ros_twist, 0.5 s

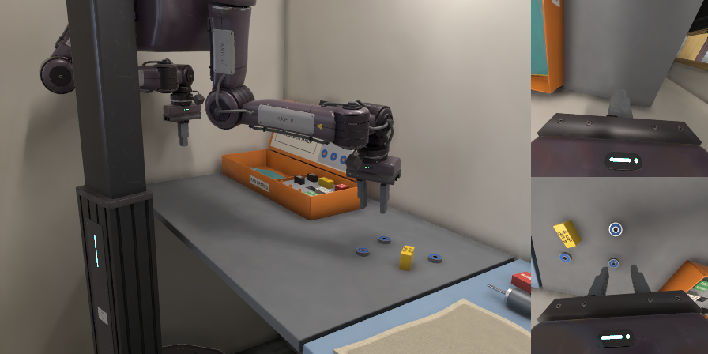R 293 -452 903, 18 3 -98, -17 99 0, 39. L 256 222 952, 0 0 -100, -100 9 0, 0. Base. Camera -625 -993 1278, 69 67 -29, 70 -72 1

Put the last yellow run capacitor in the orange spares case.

right_twist: {linear: {x: -0.050, y: -0.166, z: -0.030}, angular: {x: -0.03, y: 0.17, z: 0.26}}
right_gripper: {position: 0.039}
left_twist: {linear: {x: 0.000, y: 0.000, z: 0.000}, angular: {x: 0.00, y: 0.00, z: 0.00}}
left_gripper: {position: 0.003}
cmd_vel: {linear: {x: 0.000, y: 0.000}, angular: {z: 0.000}}
